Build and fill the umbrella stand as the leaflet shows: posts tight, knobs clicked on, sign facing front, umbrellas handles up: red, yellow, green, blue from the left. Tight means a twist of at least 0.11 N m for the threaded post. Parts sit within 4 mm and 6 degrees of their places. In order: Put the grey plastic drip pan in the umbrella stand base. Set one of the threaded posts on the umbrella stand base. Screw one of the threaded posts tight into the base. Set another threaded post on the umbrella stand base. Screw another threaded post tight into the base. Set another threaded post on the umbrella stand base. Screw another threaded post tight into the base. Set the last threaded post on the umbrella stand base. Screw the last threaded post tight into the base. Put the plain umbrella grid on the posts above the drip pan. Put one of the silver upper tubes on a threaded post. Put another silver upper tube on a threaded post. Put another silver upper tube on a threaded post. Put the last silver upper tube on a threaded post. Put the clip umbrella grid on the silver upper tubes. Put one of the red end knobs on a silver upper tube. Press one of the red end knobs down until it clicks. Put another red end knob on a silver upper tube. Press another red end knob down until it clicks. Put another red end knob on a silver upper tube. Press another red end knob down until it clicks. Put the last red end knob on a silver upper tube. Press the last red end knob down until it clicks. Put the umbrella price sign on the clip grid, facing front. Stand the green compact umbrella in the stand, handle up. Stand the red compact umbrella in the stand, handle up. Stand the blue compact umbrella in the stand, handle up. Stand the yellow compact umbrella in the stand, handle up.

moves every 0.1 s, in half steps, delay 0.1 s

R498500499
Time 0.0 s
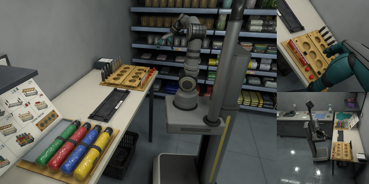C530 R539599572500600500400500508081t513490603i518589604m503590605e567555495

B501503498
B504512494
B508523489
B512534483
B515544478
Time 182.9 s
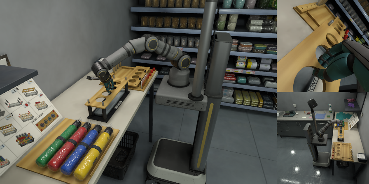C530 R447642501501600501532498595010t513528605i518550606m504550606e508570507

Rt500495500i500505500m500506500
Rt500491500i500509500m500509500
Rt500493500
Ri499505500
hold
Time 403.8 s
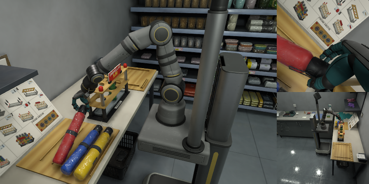C530 R424627435504600499406505533049t513508604i518570605m503569605e516541437

R501396498
R501412498502500507500
R499430498501500502500
R499444498504500499500
R499460498509500496500
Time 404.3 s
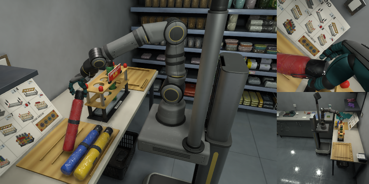C530 R424607434495600502406495533049t513508604i518569605m503569605e527539434

R499470496516502494500
R497470495527502491500
R497462495537502487500
R497442495543502487500
R497422497545504485500
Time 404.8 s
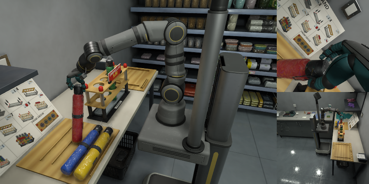C530 R424599433500599516406495532048t513508604i518569605m503569605e526539434

R497396497545504485500
R497376495545504485500
R497362495543502487500
R499356498539502487500
R500356500532502490500
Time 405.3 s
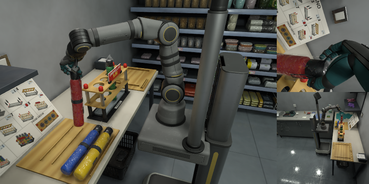C530 R424579433510588546406494532049t513508604i518569605m503569605e518540434

R500358500523502492500
R501372502514502493500
R501388502
R503414505
R503434505
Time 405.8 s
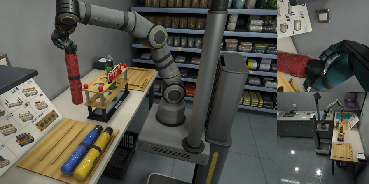C530 R424551433516579559405495532049t513508604i518569605m503569605e507544432

R501460504
hold
R499492502
hold
hold
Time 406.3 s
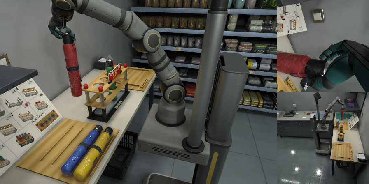C530 R424543433516579559406495532049t513508604i518569605m503569605e501547429

hold
R504498509
R507498520502500501500
R511496536502500499500
R515496552503500497500
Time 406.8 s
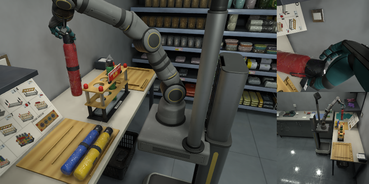C530 R424543434516579560406495532049t513508604i518569605m503569605e502546430

R520496572503500497500
R526496588503500497500
R531496601503498497500
R536498607i498490499m502493498
R536502607
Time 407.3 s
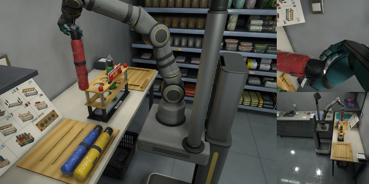C530 R428542448518577562405496532049t514508604i518569605m503569605e512542435

R535506602501500498500
R532512591
R526520579
R521524561
R517524546
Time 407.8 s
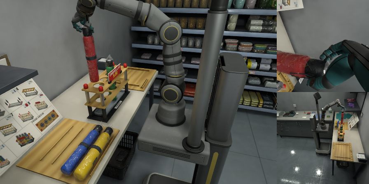C530 R435544468518576562405497531049t514508604i517569605m504569605e524539436

R509522529
R506518518
R502512509
hold
hold
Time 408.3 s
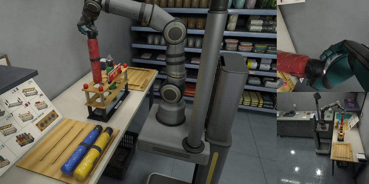C530 R437549474518576562405497531049t514508604i517569605m504569605e528539435

hold
R500502500
R500504500
R500506500
R500508500
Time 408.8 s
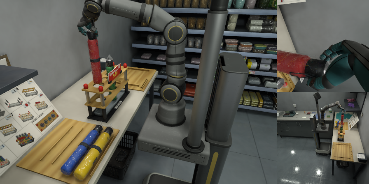C530 R437550474518576562405497532049t514508604i517569605m504569605e528539435

R500508500498500499500
R500508500
R500510500
R500514500
R499518502
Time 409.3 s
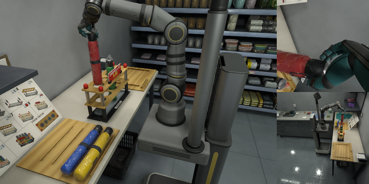C530 R437552474518577562405497532049t514508604i517569605m504569605e529539434

R501518502
R499514502
hold
hold
hold
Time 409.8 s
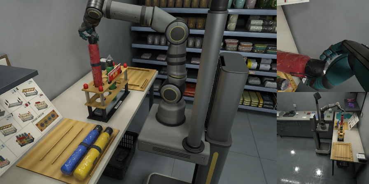C530 R437555474518577562405497532049t514508604i517569605m504569605e530539434

hold
R500522500t499518498i499491499m500494499
R502548501
R502574501
R502586501e514502485
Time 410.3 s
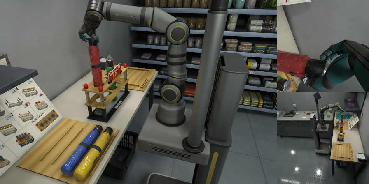C530 R437558474518577562405497532049t513508604i517569605m504569605e530539434

R501584498498500499500
R500576500
R500562500
R500550500
R500532500
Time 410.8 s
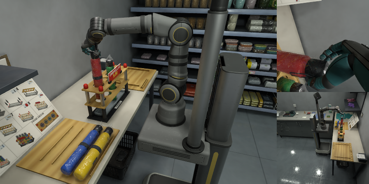C530 R438575473519577561405498532049t513508605i517569605m503569605e532539432

hold
hold
hold
hold
R499522502
